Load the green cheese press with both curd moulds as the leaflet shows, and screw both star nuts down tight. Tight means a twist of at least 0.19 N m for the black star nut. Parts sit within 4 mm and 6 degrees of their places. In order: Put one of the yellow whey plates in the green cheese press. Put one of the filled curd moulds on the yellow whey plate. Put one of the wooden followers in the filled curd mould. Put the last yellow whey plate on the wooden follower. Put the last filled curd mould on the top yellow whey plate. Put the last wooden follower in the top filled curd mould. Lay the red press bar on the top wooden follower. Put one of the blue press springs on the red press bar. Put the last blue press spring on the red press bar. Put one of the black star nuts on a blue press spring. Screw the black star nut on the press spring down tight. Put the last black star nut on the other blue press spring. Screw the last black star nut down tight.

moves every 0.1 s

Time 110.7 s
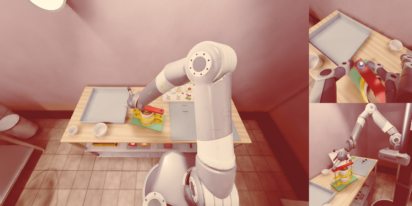C556 R460681377466578553584500554036t500469676i530615664m500529678r470615664e539549315 E519555

R501497500i500510492r500510492
R502489499500501500500t500499500r500507494
R506480497500502500500t500498500i500502498m500502501r500504497
R516471491500503500500i500505496
R529468488501504500500i500505496m500501500
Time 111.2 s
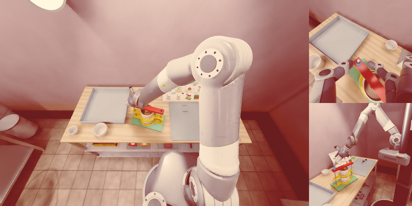C556 R466671374468578554586500551040t500467676i530623658m500531678r470625657e540542307 E519555

R541475489501508500500i500503497
R548485491500512500500
R550494496499515500500i500501499
R551501499500516500500i500503497
R552506502500517499500
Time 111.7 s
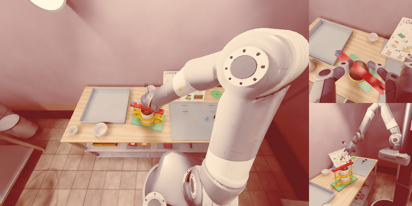C556 R492665372481577561596500529040t500467676i530623659m500530678r470625657e547532292 E519555

R553509504499518499500e509499499
R551512504499518499500
R551515503499517499500
R550516503500515500500
R549516503500514500500
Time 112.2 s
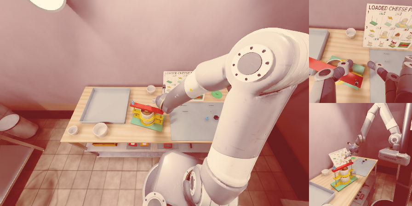C556 R520673374501578563600501498040t500467676i530622659m500530678r470625657e553533294 E519555

R550518502500514499500
R549519502500513499500
R548520501500512499500
R548520500500511500500
R548521499500510500500e526515515
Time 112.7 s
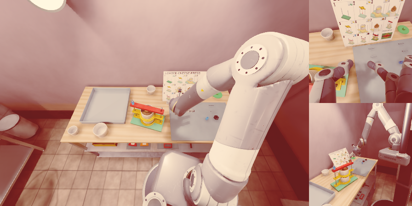C556 R545682375514578561597500477040t500467676i530622659m500530678r470625657e562538302 E519555

R548522498500509499500
R548523498500508499500
R547523497501508500500
R547523496501507500500
R547523495501506500500
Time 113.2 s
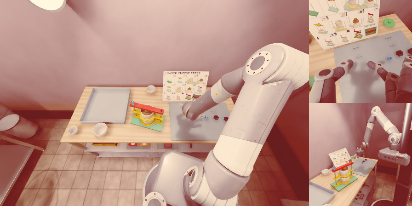C556 R574696373524578558593500462040t500467676i530622659m500530678r470625657e578548309 E519555

R546524494501506500500
R546525494501506499500
R546525494500505499500
R546525493500504500500
R545526492501503500500
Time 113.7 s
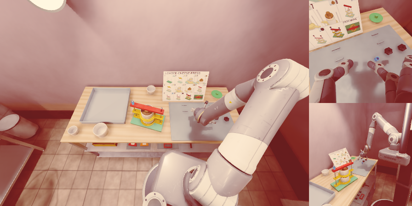C556 R600710370530577556589500454040t500467676i530622659m500530678r470625657e596560311 E519555

R544526491501503499500
R542525492501503499500
R536523494501503500500
R526519495501502500500
R517513497
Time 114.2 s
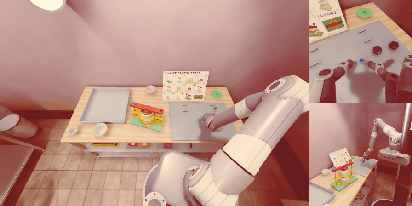C556 R618723367532576556586500450040t500467676i530622659m500530678r470625657e611574308 E519555

R507506499500501499500
hold
hold
hold
R501507503t500506500i500502498m500495500
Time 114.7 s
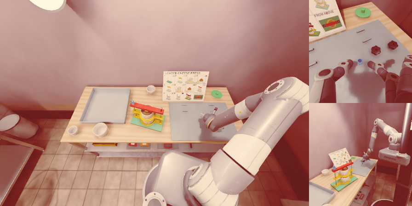C556 R620724367534576556586499449040t500467676i530622659m500530678r470625657e612575308 E519555

R502515506500500501500
R503520508
R505520508t500508500i500503497m500492500
R504517506t500505500m500490500
R502512504t500505500m500495500
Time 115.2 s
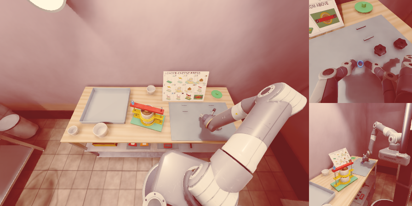C556 R621734370533576556586500449020t500476676i530621660m500520678r470625657e614585311 E519555

Rt500506500m500495500
R501501500t500503499i500503497m500497499r500499501
R500500500t500505498i500499500m500493497r500493506
R500500500i500496503
Rt500505498i500495504m500492497r500493506
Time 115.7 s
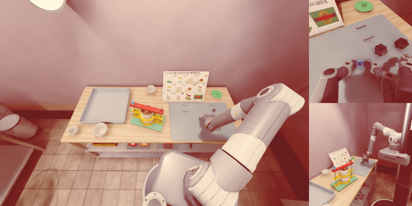C556 R622735371533576556586500449016t500479676i530616664m500518677r470620661e614586312 E519555

Ri500497502m500493498r500492506
R499498500i500499501r500492506
R496491500500499500500r500492505
R490482500i500501499r500493505
R480471501500498500500
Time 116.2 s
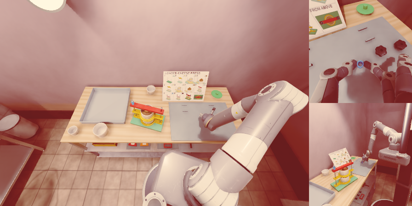C556 R618729371532576556587500450016t500479676i530610669m500518678r470608670e613582311 E519555

R471463504r500494503
R466459507500500500500r500498501
R464460509500502500500
R463461511500503500500i500504497r500497501
R461463510500504500500
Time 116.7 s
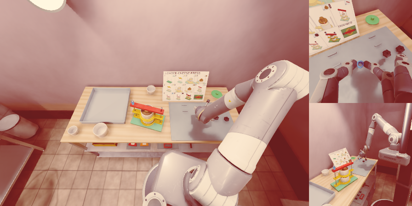C556 R599707375533576556586501448016t500479676i530606671m500518678r470603672e596562312 E519555

R458465507
R456468504r500498501
R455470500
R454471498499499500500
R453472495499497500500
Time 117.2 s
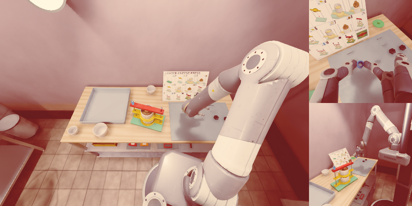C556 R575690375533576556586501448016t500479676i530606672m500518678r470600674e574547308 E519555

R453474493500496500500e471479484
R453475491500495500500e474481482
R453475490500494500500e474482481
R452476490500494500500e474483479
R452477489500493500500e476484478
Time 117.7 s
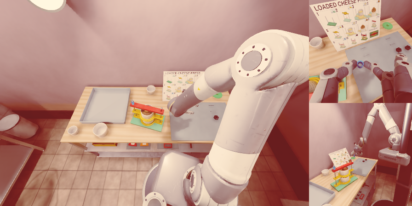C556 R551677371528576559590501456016t500479676i530606672m500518678r470600674e559536298 E519555

R452477488500493500500e478485477
R453478487499493500500
R453479487499492500500
R453480487500491500500
R459485488500492500500
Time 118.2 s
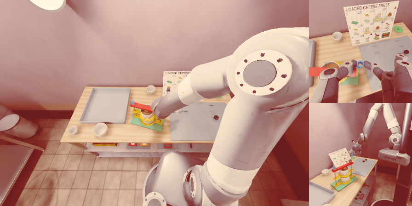C556 R525665363519576562595500470016t500479676i530606672m500518678r470600674e548528285 E519555

R468490491500494500500
R481499495500496500500
R492507498
R497507500499499501500
hold
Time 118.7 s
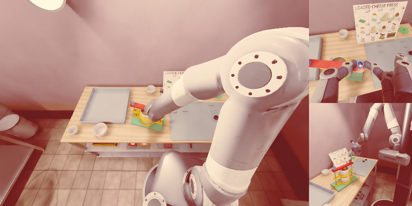C556 R515665360515576563597500476016t500479676i530606672m500518677r470600674e545528285 E519555

hold
hold
R501502499
R501504499
R501505499
